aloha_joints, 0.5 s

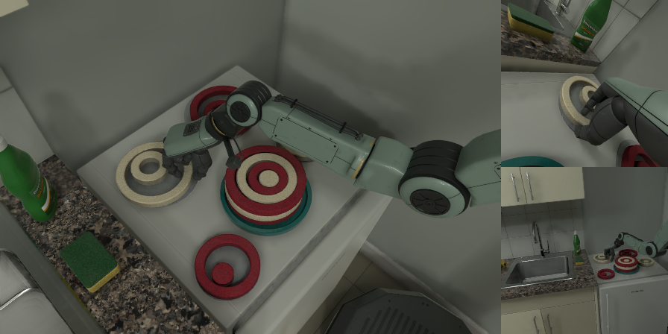R joints -7 28 67 17 -58 -27, 752 148 880, 4 3 -100, 87 48 5, 13, tips 19 34 148, 21 78 150, 8 52 90, -13 48 79. Torso joints 740. Base. Camera 358 485 1614, 32 -49 -81, -81 -59 3
[-0.115, 0.490, 1.162, 0.296, -1.015, -0.463, 0.11, 0.019, 0.034, 0.148, 0.021, 0.078, 0.150, 0.008, 0.052, 0.090, -0.013, 0.048, 0.079, 0.740, 0.000, 0.000, 0.000]

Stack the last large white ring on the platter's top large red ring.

[-0.115, 0.491, 1.138, 0.299, -0.991, -0.471, 0.03, 0.019, 0.041, 0.148, 0.021, 0.073, 0.150, 0.008, 0.052, 0.090, -0.013, 0.048, 0.079, 0.740, 0.000, 0.000, 0.000]
